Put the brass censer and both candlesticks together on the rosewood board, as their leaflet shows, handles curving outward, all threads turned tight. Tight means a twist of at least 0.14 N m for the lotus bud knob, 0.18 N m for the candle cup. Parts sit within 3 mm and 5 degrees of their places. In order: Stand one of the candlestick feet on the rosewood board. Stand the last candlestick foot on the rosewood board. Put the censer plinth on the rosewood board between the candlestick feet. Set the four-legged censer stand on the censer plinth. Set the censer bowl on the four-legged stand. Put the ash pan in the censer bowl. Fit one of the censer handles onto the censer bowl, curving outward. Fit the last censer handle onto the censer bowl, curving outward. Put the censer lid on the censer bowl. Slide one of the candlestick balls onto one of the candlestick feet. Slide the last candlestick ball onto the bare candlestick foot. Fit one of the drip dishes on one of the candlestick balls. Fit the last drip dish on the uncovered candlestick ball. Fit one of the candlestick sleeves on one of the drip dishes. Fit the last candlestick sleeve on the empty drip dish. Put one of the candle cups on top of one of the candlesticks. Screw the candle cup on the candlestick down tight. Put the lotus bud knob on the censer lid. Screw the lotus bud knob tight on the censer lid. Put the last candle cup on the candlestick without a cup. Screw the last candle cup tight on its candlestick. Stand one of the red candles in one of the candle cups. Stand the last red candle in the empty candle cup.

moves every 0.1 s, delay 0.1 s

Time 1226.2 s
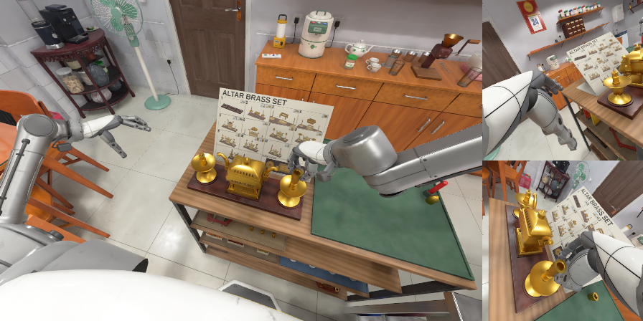C550 R548618335500600499454500589014t516533634i528569636m506558633r489546560e623512288 L410618370544589512445538426104t509510633i525388635m506387635r489387631e372609264

Ri500501500
Rt500500499m500502500
Ri499501500m500502500
Rt499496500i500505500m500507501r500500501
Rt499494500i499506499m500515501r500498505
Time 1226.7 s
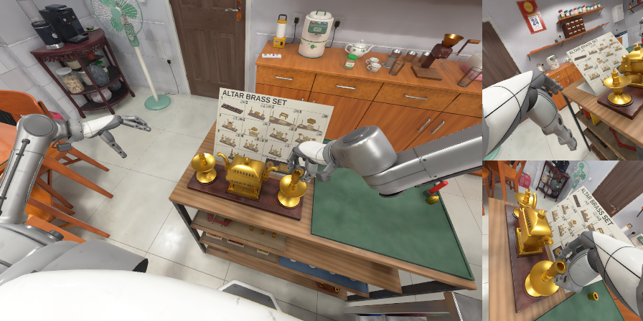C550 R548618335500600499454501589019t515530633i528571636m506559633r489546560e623512288 L410618370544589512445537426104t509510633i525388635m506387635r489387631e372609263

Rt499494501i498504500m501517502r500497507
Rt500498500i498500499m501514501r500497507
R501499500501493500500t500502500i499498500m501503501r500499506
R500499500500481500500m500497501r500500504
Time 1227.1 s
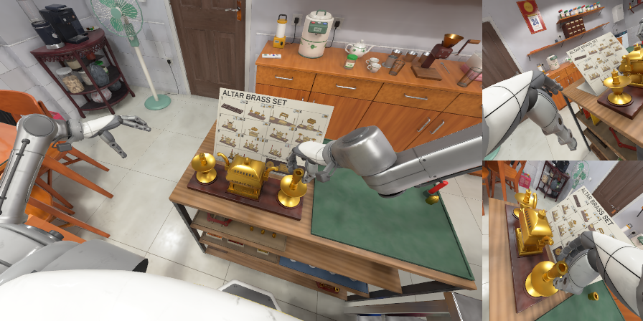C550 R547618335500600499454501589036t514524634i526576636m506577635r489543567e623512288 L410618370544589512445538426104t509510633i525388635m506387635r489387631e372609264

R500499500500467501500
R500499500500454501500
R501500500500452501500r500500501
R500499500500460500500
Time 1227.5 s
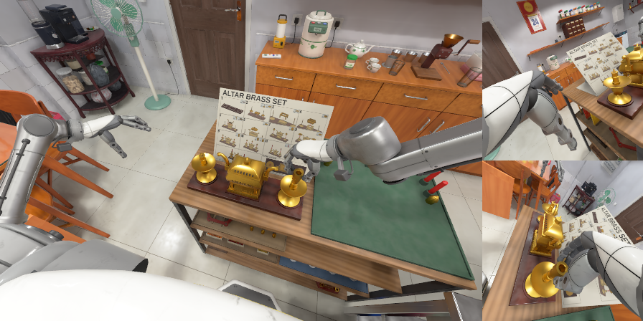C550 R547618336500600500420500560031t515527634i526574635m506574636r489543571e624511287 L410617370544589512445538426104t509510633i525388635m506387635r489387631e372609264

R500499499500473500500
R501499499499487500500
hold
hold
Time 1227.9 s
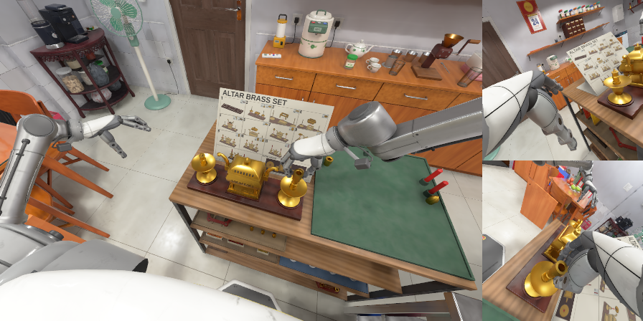C550 R547618336500600500402500522031t515527634i526574635m506574636r489543571e621510290 L410618370544589512445537426104t509510633i525388635m506387635r489387631e373609263

hold
hold
hold
hold
R500497498t500502501i500496500m500496500
